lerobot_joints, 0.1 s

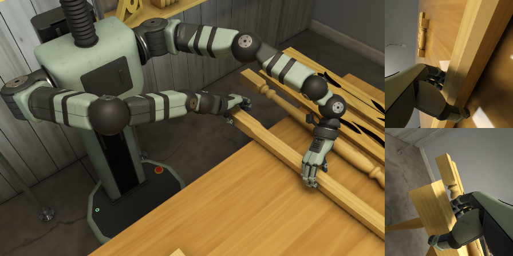R joints 104 -20 68 82 15 3 -89, 352 323 928, 24 30 -92, -24 94 24, 56, tips 13 5 104, 18 73 105, 3 74 105, -10 75 102. L joints 99 35 54 37 27 -58 -149, 671 330 925, 45 1 -90, -2 100 0, 58, tips 13 -4 105, 18 -75 106, 4 -74 105, -10 -74 102. Torso joints 712. Camera 896 -236 1745, -55 37 -75, 61 79 -6
{"right_j1.pos": 103.7, "right_j2.pos": -20.0, "right_j3.pos": 68.2, "right_j4.pos": 82.0, "right_j5.pos": 14.6, "right_j6.pos": 3.4, "right_j7.pos": -89.0, "right_grip.pos": 69, "right_thumb_x.pos": 12.7, "right_thumb_y.pos": 5.0, "right_thumb_z.pos": 104.3, "right_index_x.pos": 17.6, "right_index_y.pos": 72.9, "right_index_z.pos": 105.2, "right_middle_x.pos": 3.5, "right_middle_y.pos": 73.8, "right_middle_z.pos": 105.3, "right_ring_x.pos": -10.4, "right_ring_y.pos": 74.9, "right_ring_z.pos": 102.2, "left_j1.pos": 98.6, "left_j2.pos": 35.4, "left_j3.pos": 54.0, "left_j4.pos": 37.2, "left_j5.pos": 26.7, "left_j6.pos": -57.6, "left_j7.pos": -148.5, "left_grip.pos": 72, "left_thumb_x.pos": 12.8, "left_thumb_y.pos": -4.1, "left_thumb_z.pos": 104.6, "left_index_x.pos": 17.6, "left_index_y.pos": -75.0, "left_index_z.pos": 105.6, "left_middle_x.pos": 3.5, "left_middle_y.pos": -74.0, "left_middle_z.pos": 105.2, "left_ring_x.pos": -10.4, "left_ring_y.pos": -74.0, "left_ring_z.pos": 102.1, "t1.pos": 712.1}

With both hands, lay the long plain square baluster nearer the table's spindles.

{"right_j1.pos": 103.5, "right_j2.pos": -20.0, "right_j3.pos": 67.9, "right_j4.pos": 81.9, "right_j5.pos": 14.4, "right_j6.pos": 3.5, "right_j7.pos": -89.1, "right_grip.pos": 46, "right_thumb_x.pos": 12.7, "right_thumb_y.pos": 16.0, "right_thumb_z.pos": 104.3, "right_index_x.pos": 17.6, "right_index_y.pos": 61.9, "right_index_z.pos": 105.2, "right_middle_x.pos": 3.5, "right_middle_y.pos": 62.8, "right_middle_z.pos": 105.3, "right_ring_x.pos": -10.4, "right_ring_y.pos": 63.9, "right_ring_z.pos": 102.2, "left_j1.pos": 98.5, "left_j2.pos": 35.7, "left_j3.pos": 54.2, "left_j4.pos": 37.7, "left_j5.pos": 26.6, "left_j6.pos": -57.1, "left_j7.pos": -148.7, "left_grip.pos": 49, "left_thumb_x.pos": 12.8, "left_thumb_y.pos": -15.1, "left_thumb_z.pos": 104.6, "left_index_x.pos": 17.6, "left_index_y.pos": -65.0, "left_index_z.pos": 105.6, "left_middle_x.pos": 3.5, "left_middle_y.pos": -63.0, "left_middle_z.pos": 105.2, "left_ring_x.pos": -10.4, "left_ring_y.pos": -63.1, "left_ring_z.pos": 102.1, "t1.pos": 712.2}
